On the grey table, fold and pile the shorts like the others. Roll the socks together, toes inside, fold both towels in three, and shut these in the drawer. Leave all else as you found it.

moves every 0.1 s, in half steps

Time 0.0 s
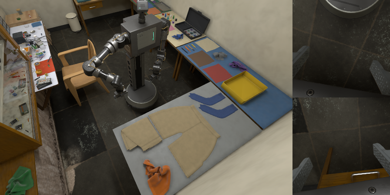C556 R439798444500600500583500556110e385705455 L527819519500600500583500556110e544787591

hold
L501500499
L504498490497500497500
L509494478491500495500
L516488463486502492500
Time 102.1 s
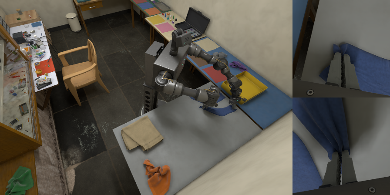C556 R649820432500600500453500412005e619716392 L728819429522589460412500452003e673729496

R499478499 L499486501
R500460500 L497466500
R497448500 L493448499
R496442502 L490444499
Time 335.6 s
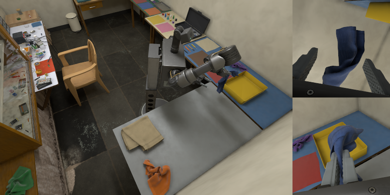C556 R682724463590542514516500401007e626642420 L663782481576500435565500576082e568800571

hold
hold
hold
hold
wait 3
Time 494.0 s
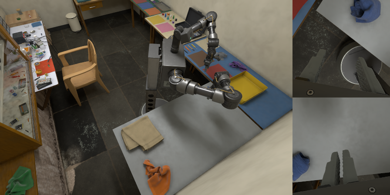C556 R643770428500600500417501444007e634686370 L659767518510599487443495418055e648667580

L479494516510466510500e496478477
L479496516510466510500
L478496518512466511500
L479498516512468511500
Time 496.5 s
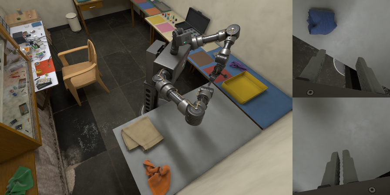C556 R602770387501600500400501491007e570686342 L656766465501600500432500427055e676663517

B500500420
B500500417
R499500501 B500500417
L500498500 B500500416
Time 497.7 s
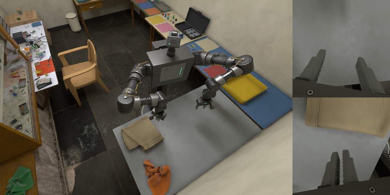C556 R521770374501600500419501558007e467686361 L614766397501600499401501490055e662663423

B500500443
B500500449
L501500501 B500500455
R503500500 B500500461
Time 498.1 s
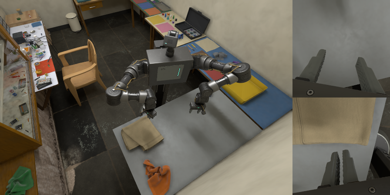C556 R504770379501600500429501570007e448686375 L599766388501600499400501505055e650663405

B500500467
L501500501 B500500474
B500500481
R503498500 B500500488
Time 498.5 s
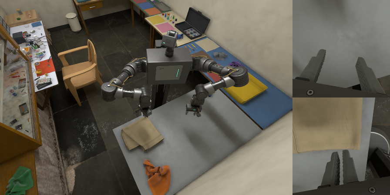C556 R497770382501600500434501575007e439686384 L592766384501600499401501512055e643663396

L503500500 B501500495
B509500499
B523500501
L501504496503500500500 B533500501
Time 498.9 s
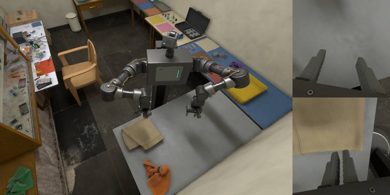C556 R497769377500600499434501575007e438686380 L592765379500600498401501512055e643663391

L500506489 B533500501
B521500500
B508500504
B502500514
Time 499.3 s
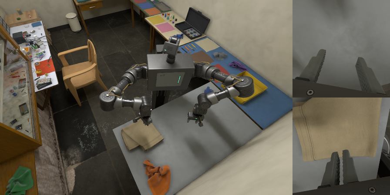C556 R498771365500600501434500575007e439686370 L593767367501600501401500512055e644663382

B504500530
R505496510 L505496510 B507500544
B510500556
L507510484 B513501565
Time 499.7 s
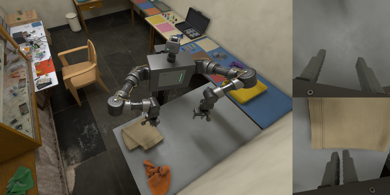C556 R514770358501600500424501564007e453686355 L608766375501600500400501497055e655663392

R503504491 B514501569
B514501570
R502494510 B512501566
B511501561
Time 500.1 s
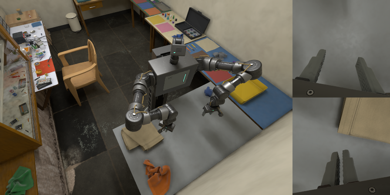C556 R541769349500600500412501547007e481686332 L629766385500600500403500476055e671663411

B509500551
B507500538
R494500500 B505500524
L496498502
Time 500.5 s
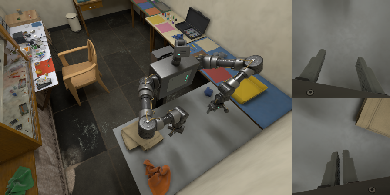C556 R554770346500600500407500538007e500686322 L638766391500600500406500467055e678663424

L494498500
hold
R499500499
hold
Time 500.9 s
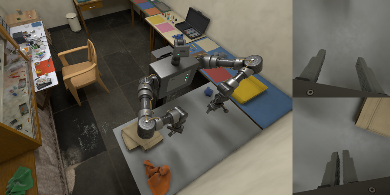C556 R553770346501600500408501538007e499686322 L637766390501600500406501467055e677663423

hold
hold
hold
hold
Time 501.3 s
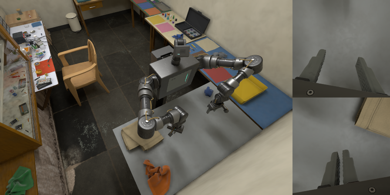C556 R553770346501600500408501538007e499686322 L637766391501600500406501467055e677663423

hold
hold
R493494487497496500540e490484505
R482488472494492500540e478466509
R473480453492488500540e467450515
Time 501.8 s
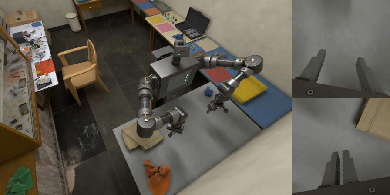C556 R551769344500600498407501536010e497683323 L637766391500600500406500467055e677663423

R466476440489484500540e461442521
R461472433487482502540e455440524
R461472433487482502527e457446525
R461470430487482502500e453462521
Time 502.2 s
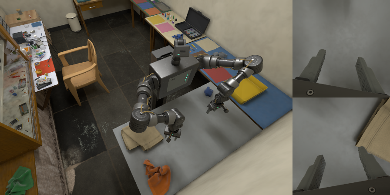C556 R544764331500600490403503524066e489672327 L637766391500600500406501467055e677663423

R461472430487482502500e451480517
R460472432487484502500
R460472432486484500500
R463472432486482500500
